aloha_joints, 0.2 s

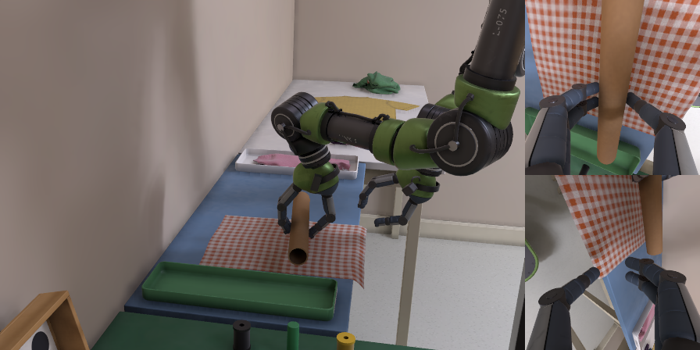R joints -61 -36 114 -6 -72 70, 265 -104 836, 74 -5 -68, 66 -14 73, 36, tips 0 -27 145, 12 26 147, -12 26 147. L joints -31 2 89 17 -111 41, 408 14 836, 24 2 -97, -96 -11 -24, 33, tips 0 25 145, 12 -25 146, -12 -25 146. Torso joints 729. Base. Camera 260 1140 1365, 19 -92 -34, -98 -20 1
[-0.534, 0.041, 1.557, 0.298, -1.946, 0.707, 0.26, 0.000, 0.025, 0.145, 0.012, -0.025, 0.146, -0.012, -0.025, 0.146, -1.058, -0.630, 1.995, -0.100, -1.254, 1.227, 0.28, 0.000, -0.027, 0.145, 0.012, 0.026, 0.147, -0.012, 0.026, 0.147, 0.729, 0.000, 0.000, 0.000]

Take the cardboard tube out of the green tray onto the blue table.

[-0.557, 0.069, 1.473, 0.282, -1.926, 0.647, 0.14, 0.000, 0.015, 0.142, 0.012, -0.016, 0.144, -0.012, -0.015, 0.144, -1.195, -0.657, 1.929, -0.221, -1.184, 1.285, 0.28, 0.000, -0.027, 0.146, 0.012, 0.026, 0.147, -0.012, 0.026, 0.147, 0.729, 0.000, 0.000, 0.000]
